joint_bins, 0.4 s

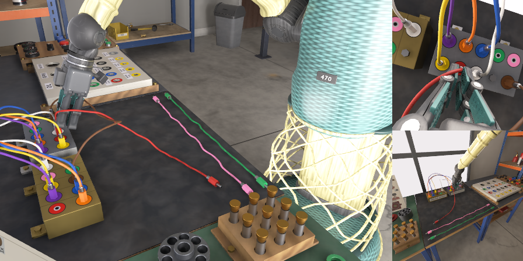R joints 145 16 -5 103 -32 -21 33, 814 -416 98, 36 -11 -93, -34 -94 -2, 8. Torso joints 474. Base. Camera 1173 352 531, -64 -57 -51, -67 75 0

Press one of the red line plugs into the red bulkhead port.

124 127 127 128 128 132 129 10 128 128 128 128
